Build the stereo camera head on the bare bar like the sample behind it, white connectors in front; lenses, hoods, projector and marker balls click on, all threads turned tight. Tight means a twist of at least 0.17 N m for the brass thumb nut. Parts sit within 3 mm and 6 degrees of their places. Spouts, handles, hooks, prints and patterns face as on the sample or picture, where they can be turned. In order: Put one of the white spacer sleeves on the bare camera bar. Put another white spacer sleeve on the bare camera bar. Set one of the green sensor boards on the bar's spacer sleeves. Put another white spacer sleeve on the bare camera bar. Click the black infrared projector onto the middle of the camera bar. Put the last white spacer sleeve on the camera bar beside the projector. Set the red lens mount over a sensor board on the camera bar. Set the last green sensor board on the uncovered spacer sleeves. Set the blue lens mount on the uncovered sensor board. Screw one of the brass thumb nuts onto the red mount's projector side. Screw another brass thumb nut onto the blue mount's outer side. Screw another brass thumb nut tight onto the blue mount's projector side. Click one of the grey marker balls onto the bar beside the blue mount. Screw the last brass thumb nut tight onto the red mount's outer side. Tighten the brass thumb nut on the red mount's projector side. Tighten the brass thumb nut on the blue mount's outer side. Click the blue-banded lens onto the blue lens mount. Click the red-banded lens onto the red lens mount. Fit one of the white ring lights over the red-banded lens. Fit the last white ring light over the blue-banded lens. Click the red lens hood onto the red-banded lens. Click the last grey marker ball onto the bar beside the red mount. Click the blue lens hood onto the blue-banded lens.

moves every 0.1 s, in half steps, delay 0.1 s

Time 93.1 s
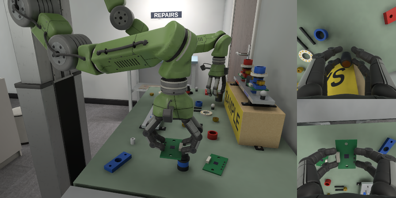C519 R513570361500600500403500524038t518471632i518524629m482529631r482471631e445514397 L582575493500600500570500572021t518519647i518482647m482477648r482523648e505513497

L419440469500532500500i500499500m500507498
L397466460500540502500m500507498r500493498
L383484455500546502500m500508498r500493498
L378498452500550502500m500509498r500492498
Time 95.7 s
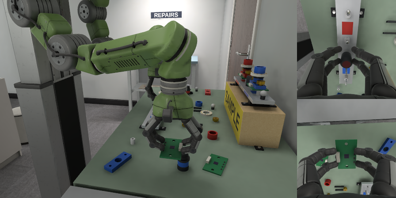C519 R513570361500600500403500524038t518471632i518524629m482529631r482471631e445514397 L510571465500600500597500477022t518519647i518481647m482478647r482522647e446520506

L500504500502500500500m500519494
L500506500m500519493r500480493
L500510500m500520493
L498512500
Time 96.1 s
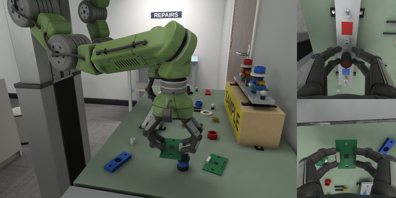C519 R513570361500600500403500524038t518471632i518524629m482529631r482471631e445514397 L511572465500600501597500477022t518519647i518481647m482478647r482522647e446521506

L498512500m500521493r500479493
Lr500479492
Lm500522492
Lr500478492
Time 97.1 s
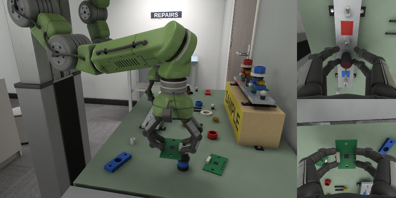C519 R513570361500600500403500524038t518471632i518524629m482529631r482471631e445514397 L510575465500600501597500477037t518527647i518474647m482478645r482522645e446521506

L498494502m500511496r500490496
L498488502m500509497r500491497
L498478500r500492497
L498470500t500497500i500503500m500504500r500497500
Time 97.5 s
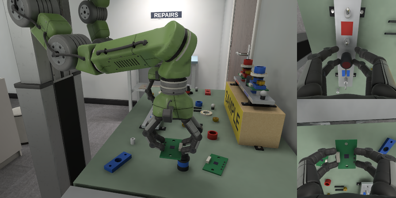C519 R513570361500600500403500524038t518471632i518524629m482529631r482471631e445514397 L510572465500600500597500477038t518527647i518473647m482478645r482523645e446521506

L498472500t500495500i500505500m500499501r500501501
L498480500t500495500i500505500m500497502r500502502
Lt500495500i500505500r500502501
Lt500495500i500505500
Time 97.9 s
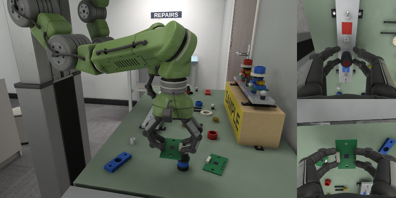C519 R513570361500600500403500524038t518471632i518524629m482529631r482471631e445514397 L510568465500600500597500477028t518522647i518478647m482475647r482525647e446520505

Lt500495500i500505500m500499500
Lt500495500i500505500
Lt500495500i500505500
Lt500495500i500505500
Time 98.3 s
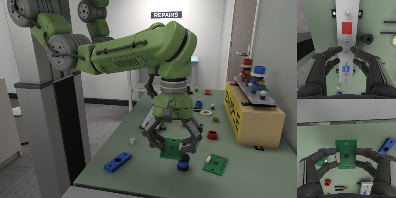C519 R513570361500600500403500524038t518471632i518524629m482529631r482471631e445514397 L510568465500600501597500477015t518515647i518484647m482474647r482526647e446520505

Lt500495500i500505500
Lt500495500i500506500
Lt500495500i500506500
Lt500495500i500506500
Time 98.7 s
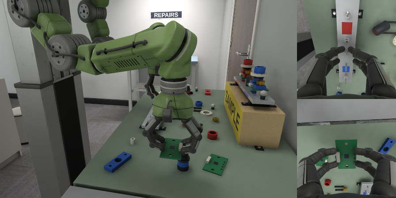C519 R513570361500600500403500524038t518471632i518524629m482529631r482471631e445514397 L510568465500600501597500477002t518509647i518490647m482474647r482526647e446520505

Lt500495500i500506500
L498502500t500492496i500512494m500514496r500486496
L498506500t500498500i500503499m500503500r500498500
L498510500t500498500m500504501r500496501
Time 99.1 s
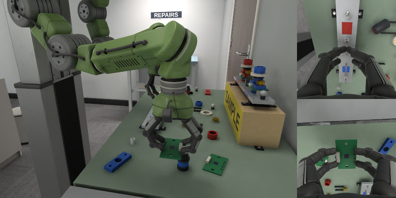C519 R513570361500600500403500524038t518471632i518524629m482529631r482471631e445514397 L510569465500600501597500477000t518506647i518494647m482482645r482519645e446520505

L498512502m500501502r500499502
L498512502m500504500r500496500
L498512502m500506500r500495500
L498512500m500506500r500495500
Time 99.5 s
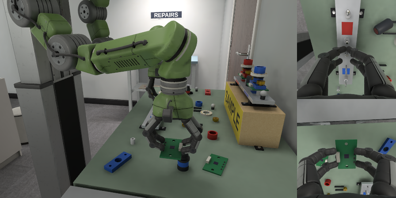C519 R513570361500600500403500524038t518471632i518524629m482529631r482471631e445514397 L510572465500600501597500477000t518506648i518493648m482484647r482517647e446521506

L498510500m500505500r500495500
L496508501m500506500r500495500
Lm500506500r500495500
Lm500506500r500495500
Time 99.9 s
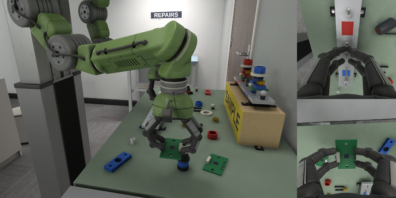C519 R513570361500600500403500524038t518471632i518524629m482529631r482471631e445514397 L510574465500600501597500477000t518506648i518493648m482490647r482511647e446521506

Lm500506500r500495500
Lr500495500
L498500502t500495498i500508497m500505498r500495498
L498508502t500496498i500507498m500504498r500496498
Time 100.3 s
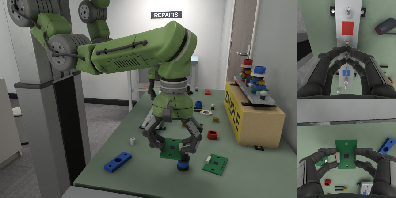C519 R513570361500600500403500524038t518471632i518524629m482529631r482471631e445514397 L510574465500600501597500477000t518505648i518493647m482494647r482507647e446521506

L498516502r500497498
L496518501t500496498i500507497m500504498
L496516501r500496498
Lm500504498
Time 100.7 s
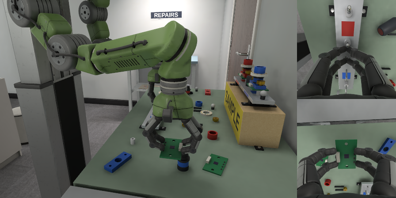C519 R513570361500600500403500524038t518471632i518524629m482529631r482471631e445514397 L510577465500600500597500477000t518506647i518494648m482495647r482507646e445522506

L497504503498500500500t500494498i500507497m500505498r500496499
hold
Lt500496498
Lt500495498i500507497
